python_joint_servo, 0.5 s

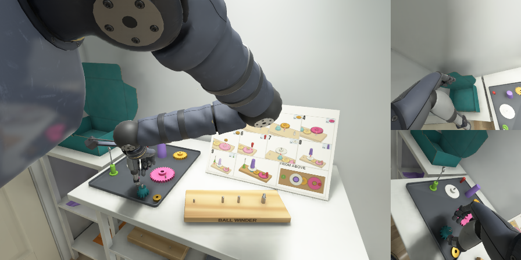R joints 47 41 -99 120 4 -77 93, 389 -106 73, 0 0 -100, 100 5 0, 36, tips 15 21 124, 23 72 125, 6 73 126, -10 40 66, -21 39 60. L joints 104 17 -72 80 67 -97 59, 609 32 550, 0 0 -100, -100 0 0, 96, tips 15 12 123, 21 -106 124, 4 -106 125, -13 -107 122, -28 -104 102. Torso joints 832. Camera -181 -282 476, 92 -1 -39, -1 -100 0
right.servo_j([0.814, 0.710, -1.719, 2.096, 0.068, -1.342, 1.627])
right.gripper.move(0.036)
right.move_thumb(0.015, 0.021, 0.124)
right.move_index(0.023, 0.072, 0.125)
right.move_middle(0.006, 0.073, 0.126)
right.move_ring(-0.010, 0.040, 0.066)
right.move_little(-0.021, 0.039, 0.060)
left.servo_j([1.819, 0.291, -1.257, 1.400, 1.161, -1.685, 1.025])
left.gripper.move(0.096)
left.move_thumb(0.015, 0.012, 0.123)
left.move_index(0.021, -0.106, 0.124)
left.move_middle(0.004, -0.106, 0.125)
left.move_ring(-0.013, -0.107, 0.122)
left.move_little(-0.028, -0.104, 0.102)
torso.move(0.832)

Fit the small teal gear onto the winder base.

right.servo_j([0.758, 0.700, -1.730, 1.996, 0.004, -1.259, 1.648])
right.gripper.move(0.028)
right.move_thumb(0.015, 0.026, 0.124)
right.move_index(0.023, 0.068, 0.125)
right.move_middle(0.006, 0.068, 0.125)
right.move_ring(-0.010, 0.040, 0.065)
left.servo_j([1.819, 0.292, -1.256, 1.401, 1.161, -1.685, 1.025])
